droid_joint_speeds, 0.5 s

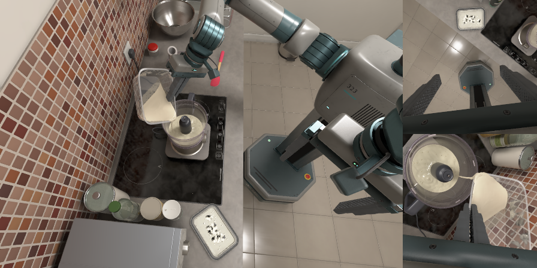R joints 133 66 -114 113 -97 83 -35, 617 -452 341, 50 -15 -85, 84 -14 52, 3. L joints 146 5 -124 65 -30 96 -134, 576 19 530, 0 0 -100, 0 -100 0, 128. Torso joints 766. Camera 814 -61 946, -28 -32 -91, -77 64 2

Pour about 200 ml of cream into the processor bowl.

[0.00, -0.04, -0.03, 0.13, -0.19, 0.07, 0.10, 1.00, 0.00, 0.00, 0.00, 0.00, 0.00, 0.00, 0.00, 0.00, 0.000]
